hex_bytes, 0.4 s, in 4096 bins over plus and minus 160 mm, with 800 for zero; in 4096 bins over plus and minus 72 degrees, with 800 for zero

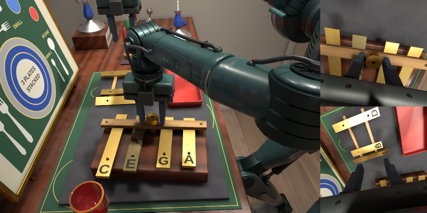R -121 285 669, -1 100 0, 100 1 -9, 45. L -44 407 445, -1 100 0, 99 1 -16, 40. Base. Camera 504, -4 64 77, 100 6 0

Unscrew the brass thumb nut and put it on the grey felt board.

8008008008008008009868058027FB7FD800CEFA1E800800800
